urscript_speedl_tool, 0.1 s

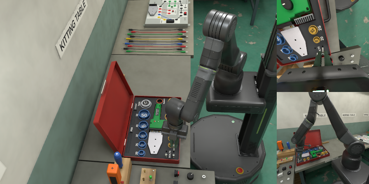R 66 1108 706, -5 98 -17, 95 0 -30, 8. Base. Camera 1191, -7 72 69, 100 9 0

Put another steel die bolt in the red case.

speedl(in_tool([0.007, 0.003, 0.027, 0.00, 0.00, 0.00]), a=5)
rq_move(255)
set_base([0.000, 0.000, 0.00])
